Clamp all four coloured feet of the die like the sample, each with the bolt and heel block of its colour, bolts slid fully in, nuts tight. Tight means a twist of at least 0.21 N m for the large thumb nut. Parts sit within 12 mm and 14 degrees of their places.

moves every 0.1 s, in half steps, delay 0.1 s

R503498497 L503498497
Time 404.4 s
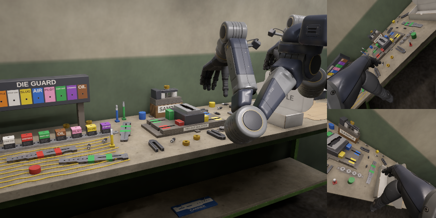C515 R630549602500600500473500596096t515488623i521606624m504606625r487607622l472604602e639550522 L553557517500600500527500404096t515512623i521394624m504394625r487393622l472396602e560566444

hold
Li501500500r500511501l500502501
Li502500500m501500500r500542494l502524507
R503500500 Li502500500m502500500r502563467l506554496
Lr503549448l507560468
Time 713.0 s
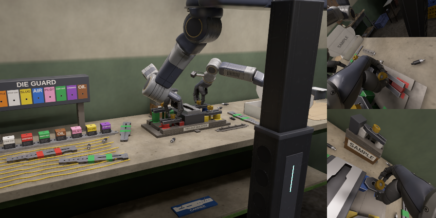C515 R552602653501600500455501589039t514520624i524574625m505573625r490541560l478540555e635565599 L514607603500600500400500510019t523470623i524436625m506435624r490457556l478458551e496560535

Rr500500502l500500502
Rr500500502
hold
Rr500500502l501500501 Li498517494m500516493
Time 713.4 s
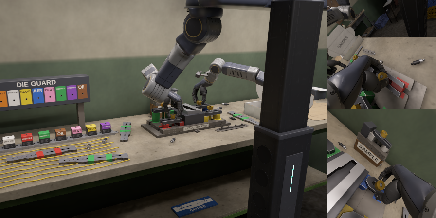C515 R551602653500600500446500584038t515520624i524573625m506573625r490540565l478539558e637565598 L513607603500600499401500510018t522469623i524437625m506434624r490457556l478458551e496560535

Rr500500501
R500502500
Rl500500501 Lt486469486i496513496m501517493
hold
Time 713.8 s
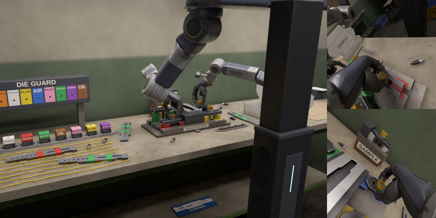C515 R551602653500600500446500584038t515520624i524573625m506573625r490540566l479539559e636565598 L513607603500600499401500510017t522469623i526439625m505434624r490457556l478458551e496560535

hold
hold
R504498502500498500500t500504500i500495500m500495500 L501498503500530500500
L501498503500552500500
R504498502500498500500i500495500m500495500 L503496508503540499500
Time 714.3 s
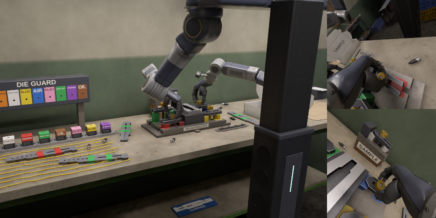C515 R551602653500600500445500584033t515522624i524571625m506570625r490540566l478539560e636564599 L513607602500600498403501523015t520467623i524441625m507434625r490457556l478458551e495558537

Rt500503501i500495500m500499500
Ri500495500
R503500499500502500500t500504500i499500500
Rt500506500i499501500
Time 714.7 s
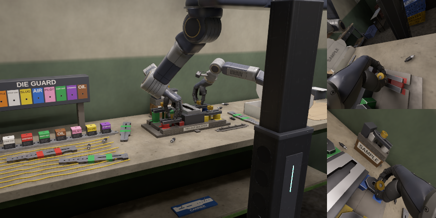C515 R551602653500600500445500583027t515526625i524567626m506569626r490540566l478539560e637564599 L513607602501600498406501534014t520467623i524441625m507434625r490457556l478458551e495556541

R504500500500506500500t500506500
R504500500500530500500t501510497i499492498m500494498r500500499l501500499 Lt487472486i499509496
R504502500500558500500t502521492i498485496m500488495r500500497l501500497e466500505
R504502502500572500500t504530487i498480493m500483493
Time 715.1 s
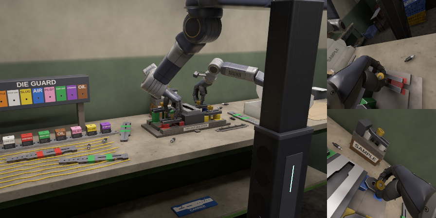C515 R551602653500600500459500591024t514529624i524568626m506568625r490540565l479539559e635565598 L513607602501600498406501534014t520466623i524442624m507434625r490457556l478458551e495556541

R504500502500574500500t505525490i498483494m500487495r500500497l501500497
R504498500500576500500t508525491i497485495m499488496r500500497 Li498507498
R504498500500570500500t512528489i496484495m499486495l500500498
R504498500500544500500t514531487i496483494m499484493r500500497l500500498
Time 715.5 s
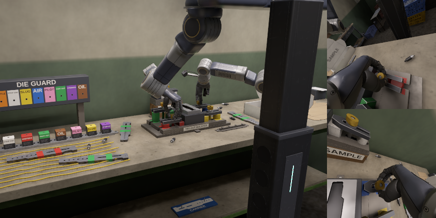C515 R551602653500600500512500599020t507531623i525565625m507567625r490540562l479539556e624564600 L513607602501600498406501534013t520466623i525442624m507433625r490457556l478458551e495556541

Rt516532486i496482494m499483493l500500498
Rt517532486r500501497l500501498
Rt518532486l500501498
Rt515525491i496486496m498487495 Lt495480492i499506498m499515494
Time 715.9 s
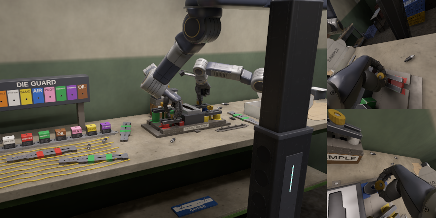C515 R551602653500600500525500597020t507531623i525565625m507567625r490540559l479540553e619563601 L513607602501600498406501534014t520466623i524441625m507433625r490457556l478458551e495556541

Rt505509498i499495499m499495499r500499501l500499500 L508496511504500502500t496493498i500502499m500505498
Rt500499500i500501500m500501500l500499501 Lt500501500i500499500m500499500
Rt500498500i500502500m501502500 Lt498502500i499498500m500498500
R504500500499502502500t500497500i500503500m501503500 L505498507502494501500t497503500i499497500m500497500
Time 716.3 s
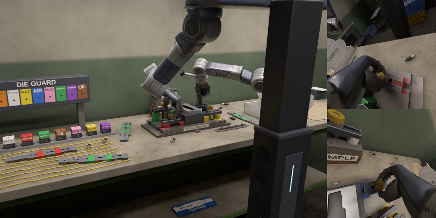C515 R551602653500600500525500597023t507529623i526566626m507568625r490540559l478540553e619562601 L513607603500600499406501535017t524468623i525439625m508432625r490457556l478458551e495556541

Rt500497500i500503500m501504500 L504498505502456501500t496503500i500497500m500496500
R501496498t504489500i499509499m500508500r500500502l500500503 L503498504502412501500t493510501i500489500m499493500r500502504l501502503e513546428
R499484497t506491501i498507500m499504500r500499503 L502498501500392500500t490511501i500489500m499497500r500501504l500501503
R499472497t506494501m499502500r500501504l501500502e497488514 L501498498500396500500t491510500i498491499r500502507l501502505
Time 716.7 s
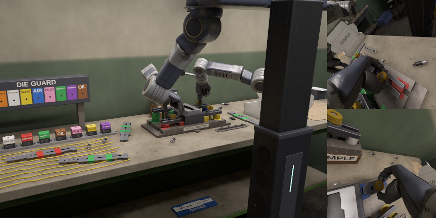C515 R552601653500600500526500597037t509522623i525573625m507575625r490540560l478539555e619563601 L513607604500600500400500492033t519476624i525430625m507426625r490458558l478459553e496561533

R501468498t504499501r500501504l501500502 L502498496500434500500t497503500i499498500r500500504l500501503
R501472498t503500500 L502498496502476501500t500499500i499501500r500500503l500500503
R501484498r500500502l500500502 Lr500500502l500500502
Rt501500500r500500502l500500502 L500500500500500500500t501498500r500500502
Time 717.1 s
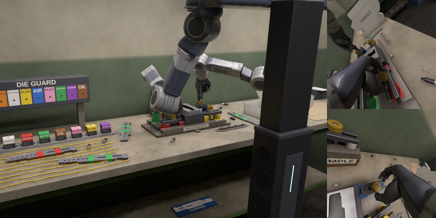C515 R551596653500600500526500597042t514518624i524576625m507575625r490540564l479539557e619561603 L513607603500600500411500454040t514481624i524425625m507426625r490459563l478460557e504568522

Lt501499500i500501500r500500502l501500501
Ll501500501
Lr500501501
hold
L503498499t500496500i500504500m500505500r500501501l500500501
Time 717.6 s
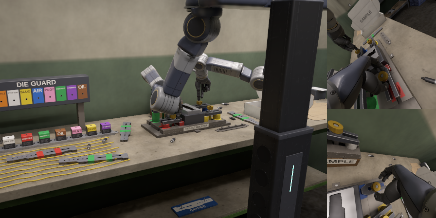C515 R551595653500600500526500597042t515518624i524576625m507575625r490540566l479539559e618561604 L513607604500600500411500454038t515480624i524427625m507426625r490459565l479461559e504568521

L504500500
L504500500t500496500i500504500m500505500
L504500497500498500500t500496500i500504500m500505500
Lt500496500i500504500m500505500
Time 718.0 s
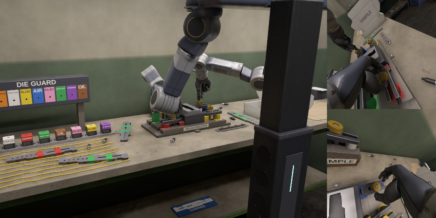C515 R551595653500600500526500597042t515518624i524576625m507575625r490540566l479539559e618561604 L513607604500600500411500454031t515476624i524430625m507430625r490460566l478461560e504568522

L501498498500502500500t500496500i500504500m500501500
L501498498t500501500i500504500
L501498498500500500500t501492498i499503499m499505498r500500499
L501498498500516500500t502479493i498509497m499512495r500500497l501500498
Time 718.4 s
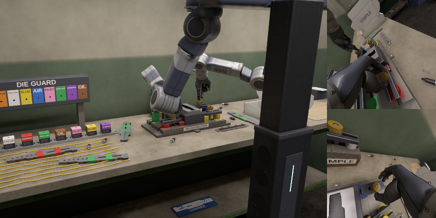C515 R551595653500600500526500597042t515518624i524576625m507575625r490540566l479539559e618561604 L514607604500600500411500454026t515475625i524434626m507432626r490460566l478461560e504568522

L501500498500546500500t502473491i498511496m499514494
L501498498500568500500t502475492r500500497l501500497
L503498499500574500500t500476492m500512496r500500497
L503498499500574500500t497473490i499513496m500513495r500500497l501500498
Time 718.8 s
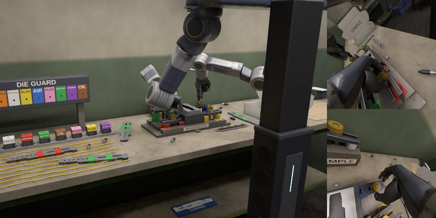C515 R551595653500600500526500597042t515518624i524576625m507575625r490540566l479539559e618561604 L514607604500600500403500475022t518472624i523435625m506435625r490460564l479460558e499564528

L503498499500574500500t494470488i498515495m500514494r500500497l500500498
L502496496500558500500t492468486i498517494m500514494r500500497l500500498
L502496496500528500500t490468486l500500498
Lt488468486r500499497l500499498
